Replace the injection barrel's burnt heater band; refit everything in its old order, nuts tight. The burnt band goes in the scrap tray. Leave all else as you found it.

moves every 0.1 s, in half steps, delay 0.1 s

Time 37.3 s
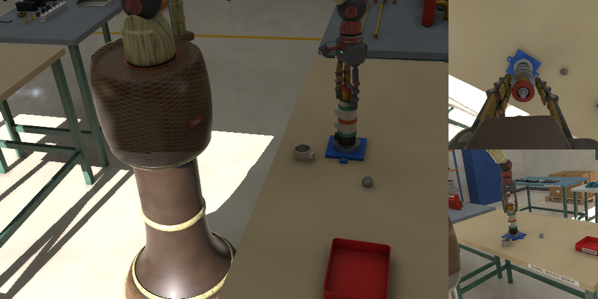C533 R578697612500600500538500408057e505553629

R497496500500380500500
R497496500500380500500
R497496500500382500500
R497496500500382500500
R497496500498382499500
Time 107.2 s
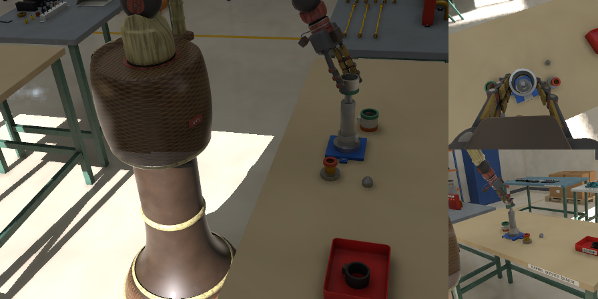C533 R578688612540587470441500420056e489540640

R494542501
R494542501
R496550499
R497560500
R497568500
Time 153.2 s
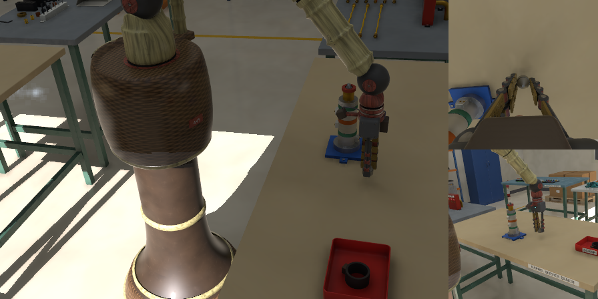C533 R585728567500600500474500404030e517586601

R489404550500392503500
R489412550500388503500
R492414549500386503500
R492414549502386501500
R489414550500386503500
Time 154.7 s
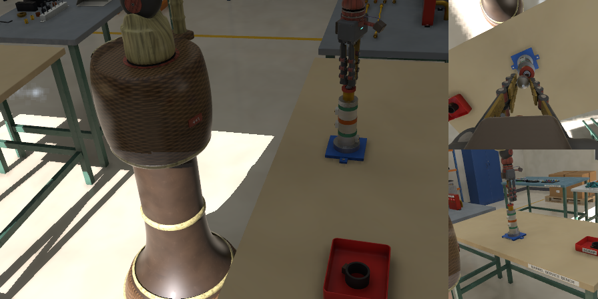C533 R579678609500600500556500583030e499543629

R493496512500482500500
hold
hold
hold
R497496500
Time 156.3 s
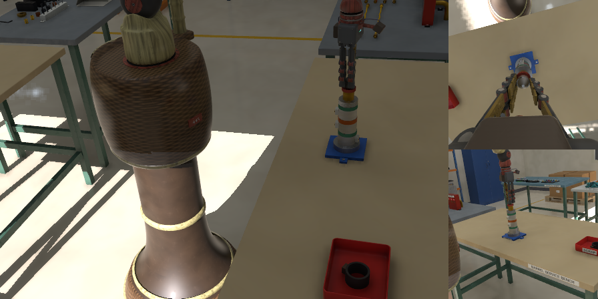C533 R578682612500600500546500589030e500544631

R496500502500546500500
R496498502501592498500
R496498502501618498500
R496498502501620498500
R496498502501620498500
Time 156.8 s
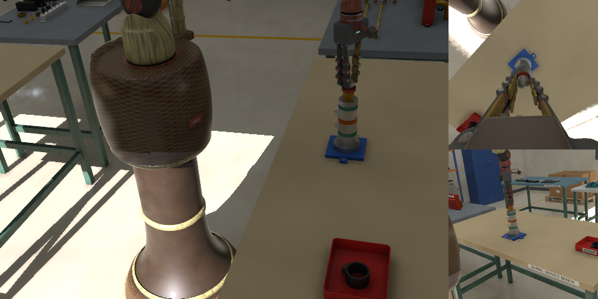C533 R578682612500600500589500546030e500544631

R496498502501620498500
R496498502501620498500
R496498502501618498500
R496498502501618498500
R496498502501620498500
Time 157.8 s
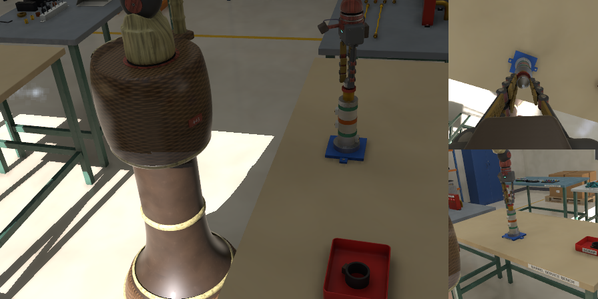C533 R578682612500600500498500400030e500544631

R496498502500620500500
R496498502500620500500
R496498502501620498500
R496498502501620498500
R496498502501620498500
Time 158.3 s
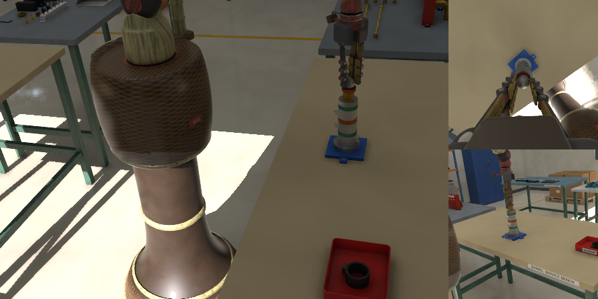C533 R578682612500600500412500452030e500544631

R496498502501618498500
R496498502501618498500
R496498502501620498500
R496498502501620498500
R496498502501620498500
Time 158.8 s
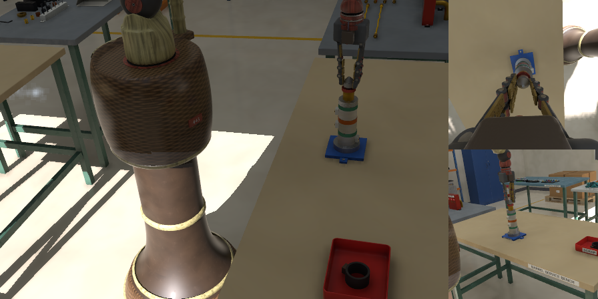C533 R578682612499600500414500551030e500544631

R496498502500620497500
R496498502500620497500
R496500502501612498510
R496498502500574500500
R496498502500526500500
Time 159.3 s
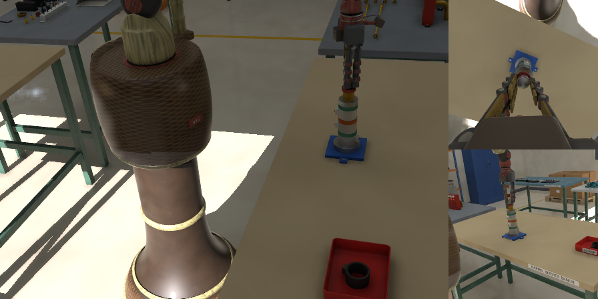C533 R578682612500600500497500600030e500544631

R496498502500462500500
R494498501500412500500
R496496499500386500500
R496496499500380500500
R497496498500380500500
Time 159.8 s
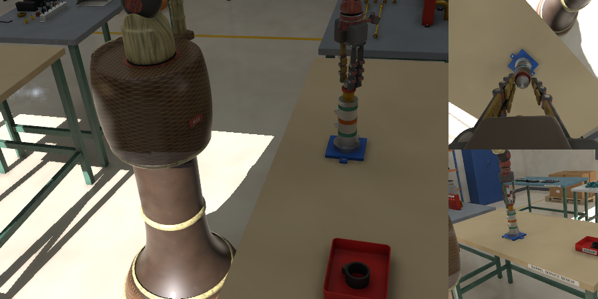C533 R578683612500600500446500584040e500544631

R496496499500380500500
R496496499500380500500
R497496500500380500500
R497496500500380500500
R497496500500380500500
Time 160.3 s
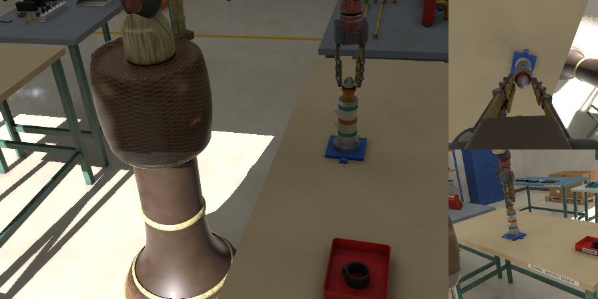C533 R578683612500600500400500494040e500544631

R496496499500380500500
R496496499500382500500
R496496499500382500500
R497496500500380500500
R497496500500380500500
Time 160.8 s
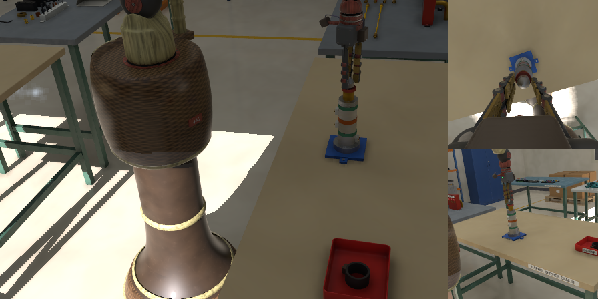C533 R578683612500600500455500411040e500544631

R497496500500380500500
R497496500498380499500
R497496500498380499500
R496496499500380500500
R496494499500380500500
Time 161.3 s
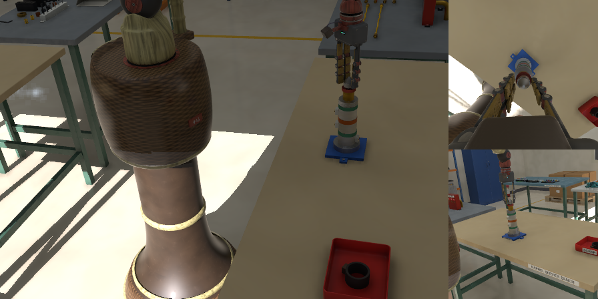C533 R578682612500600500555500416040e500544631

R496496499500380500500
R497496500498382499500
R497496500500382500500
R497494500500380500500
R497496500500380500500
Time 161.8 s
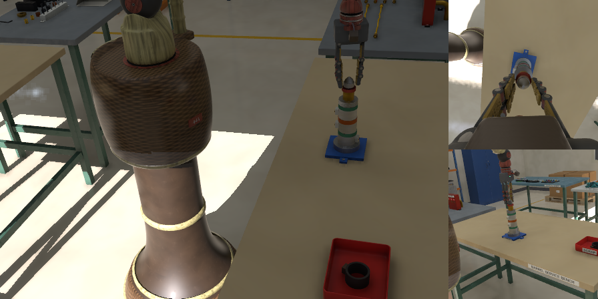C533 R578682612500600500600500505040e500544631

R497496500498380499480
R496496499498380499500
R496496499500388500500
R496496499500428500500
R497496500500470500500
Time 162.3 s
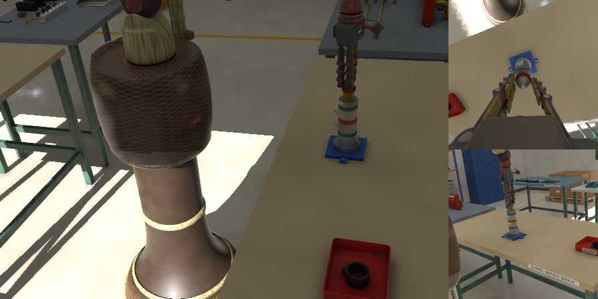C533 R578682612500600500549500587039e499544631

hold
hold
hold
hold
R497496500500546500500
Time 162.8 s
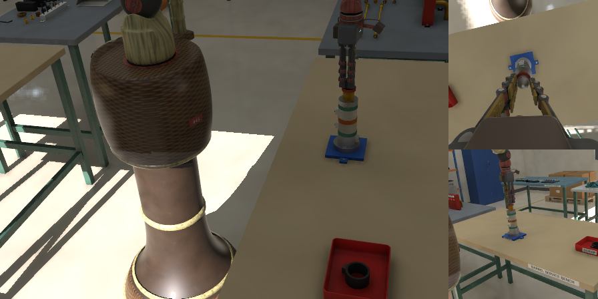C533 R578682612500600500544500590030e499544631

R497498500500592500500
R497498500500618500500
R497498500501620498500
R497498500501620498500
R496498499500620500500
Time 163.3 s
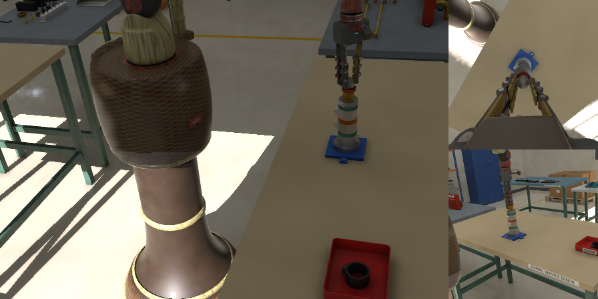C533 R578682612500600500596500529030e500544631

R494498501501620498500
R494498501501620498500
R494498501501618498500
R494498501500618500500
R494498501500620500500
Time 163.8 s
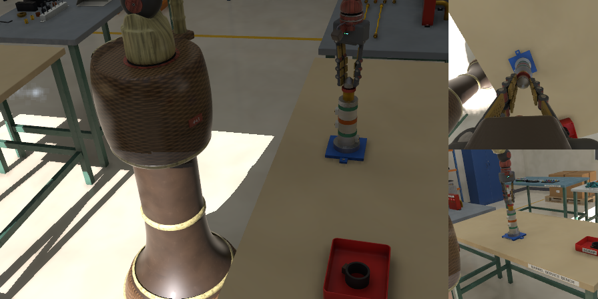C533 R579682612500600500573500432030e499544631

R496498502500620500500
R496498502501620498500
R496498502501620498500
R496498502501620498500
R496496502500620500500
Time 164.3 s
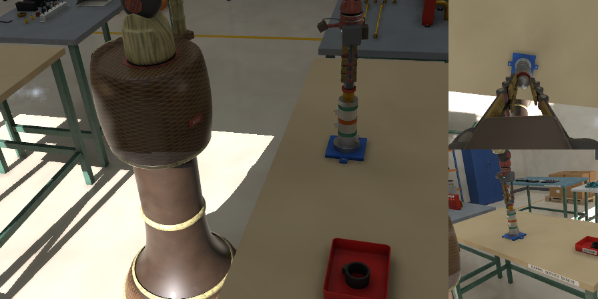C533 R578682611500600500477500403030e499544631

R496496502500620500500
R496496502501618498500
R496498502501618498500
R496498502501620498500
R496498502501620498500
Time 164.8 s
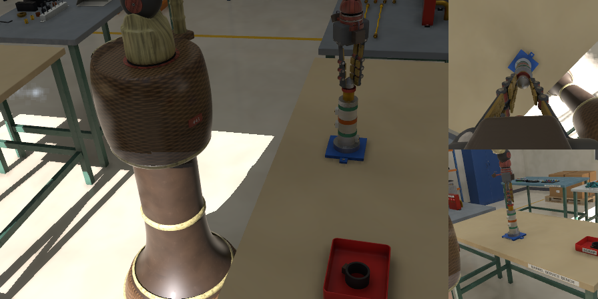C533 R578682611500600499405500470030e499544631

R496498502501620498500
R496498502501620498500
R496498502501620498500
R496496502501618498500
R496496502501618498500
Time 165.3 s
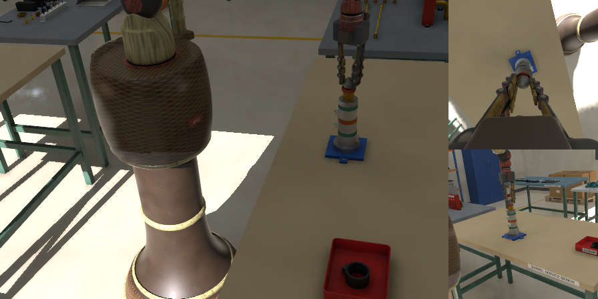C533 R578683612499600500427500568030e500545631

R496496502501620498500
R497496500501612498510
R497496500500576500500
R497496500500526500500
R497496500500462500500
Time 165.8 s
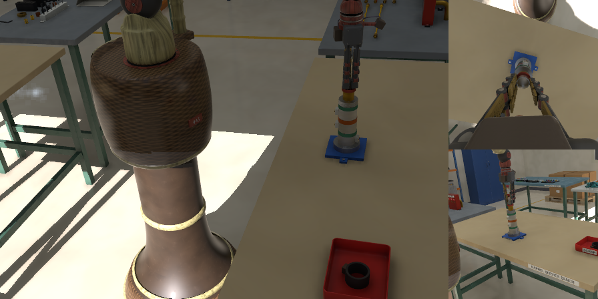C533 R578683612500600500502500600030e500545631

R497496500500412500500
R497496500500386500500
R497496500500380500500
R497496500500380500500
R496496499500380500500
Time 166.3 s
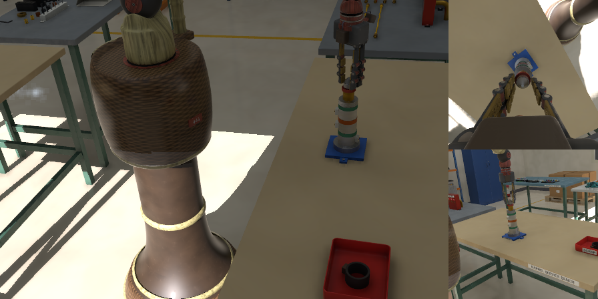C533 R578683612499600500429500571040e500545631

R496496499501380498500
R496496499501380498500
R497496500500380500500
R497496500499380502500
R497496500500380500500
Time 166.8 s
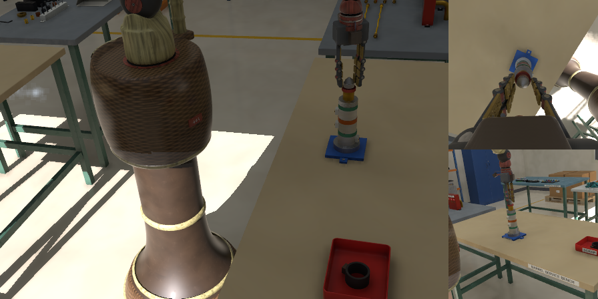C533 R578683612500600500403500474040e499544631

R498496499500380500500
R497496498500380500500
R496496499500380500500
R496496499500382500500
R497496500498382499500
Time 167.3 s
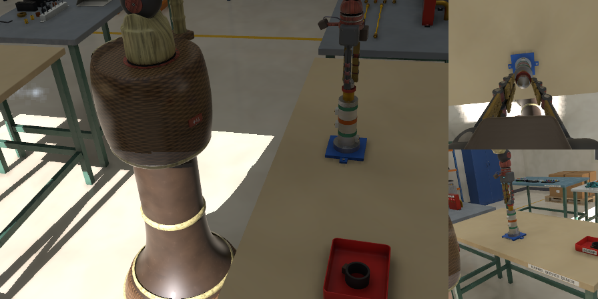C533 R578683612499600500475500403040e500545631

R497496500500380500500
R497496500500380500500
R497496500500380500500
R497496500500380500500
R496496499500380500500
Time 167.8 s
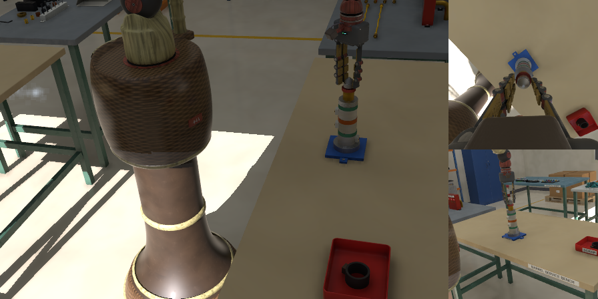C533 R578683612500600500571500429040e500545631

R496496499500380500500
R496496499500380500500
R497496500500380500500
R497496500500382500500
R497498500500382500480
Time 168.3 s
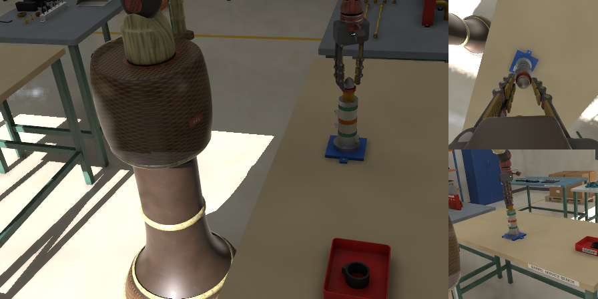C533 R578683612499600500596501526040e500545631

R497496500501380498500
R497496500501388498500
R496496499498426499500
hold
R497496500500494500500
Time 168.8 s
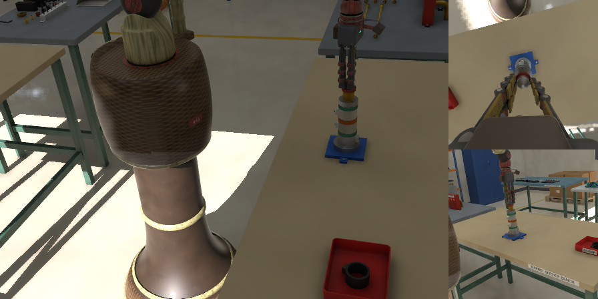C533 R578683612500600500544500590032e500545631

hold
hold
hold
hold
R497496500500548500500
